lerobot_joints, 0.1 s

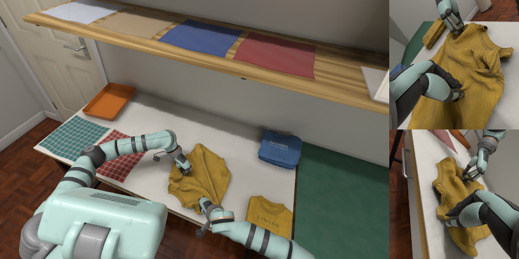R joints 73 70 -69 140 61 -67 74, 429 -102 815, 6 5 -100, 74 67 7, 0, tips 11 33 106, 18 43 106, 3 43 106. L joints 81 43 -59 83 125 -78 -26, 556 42 816, 0 0 -100, 11 99 0, 0, tips 13 -31 105, 18 -43 106, 3 -42 106. Torso joints 144. Base. Camera 118 -149 1641, 64 22 -74, 38 -92 5
{"right_j1.pos": 73.1, "right_j2.pos": 70.3, "right_j3.pos": -68.8, "right_j4.pos": 139.5, "right_j5.pos": 60.6, "right_j6.pos": -66.8, "right_j7.pos": 74.0, "right_grip.pos": 0, "right_thumb_x.pos": 11.5, "right_thumb_y.pos": 33.2, "right_thumb_z.pos": 105.9, "right_index_x.pos": 18.4, "right_index_y.pos": 42.6, "right_index_z.pos": 105.7, "right_middle_x.pos": 2.5, "right_middle_y.pos": 43.1, "right_middle_z.pos": 106.0, "left_j1.pos": 80.9, "left_j2.pos": 43.4, "left_j3.pos": -58.9, "left_j4.pos": 82.6, "left_j5.pos": 124.6, "left_j6.pos": -77.9, "left_j7.pos": -26.0, "left_grip.pos": 0, "left_thumb_x.pos": 13.0, "left_thumb_y.pos": -30.9, "left_thumb_z.pos": 105.2, "left_index_x.pos": 18.3, "left_index_y.pos": -42.6, "left_index_z.pos": 105.7, "left_middle_x.pos": 2.6, "left_middle_y.pos": -41.7, "left_middle_z.pos": 106.5, "t1.pos": 144.3, "forward.pos": 0.0, "left.pos": 0.0, "turn_left.pos": 0.0}

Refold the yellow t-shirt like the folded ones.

{"right_j1.pos": 73.8, "right_j2.pos": 70.5, "right_j3.pos": -68.6, "right_j4.pos": 139.7, "right_j5.pos": 61.6, "right_j6.pos": -67.0, "right_j7.pos": 74.0, "right_grip.pos": 0, "right_thumb_x.pos": 18.9, "right_thumb_y.pos": 78.3, "right_thumb_z.pos": 78.2, "right_index_x.pos": 13.9, "right_index_y.pos": 14.0, "right_index_z.pos": 87.7, "right_middle_x.pos": 5.0, "right_middle_y.pos": 27.1, "right_middle_z.pos": 96.2, "left_j1.pos": 81.3, "left_j2.pos": 44.0, "left_j3.pos": -58.8, "left_j4.pos": 83.3, "left_j5.pos": 125.2, "left_j6.pos": -78.3, "left_j7.pos": -25.5, "left_grip.pos": 0, "left_thumb_x.pos": 18.6, "left_thumb_y.pos": -72.1, "left_thumb_z.pos": 78.6, "left_index_x.pos": 13.4, "left_index_y.pos": -12.8, "left_index_z.pos": 86.7, "left_middle_x.pos": 5.3, "left_middle_y.pos": -25.5, "left_middle_z.pos": 95.9, "t1.pos": 144.2, "forward.pos": 0.0, "left.pos": -0.1, "turn_left.pos": 0.0}
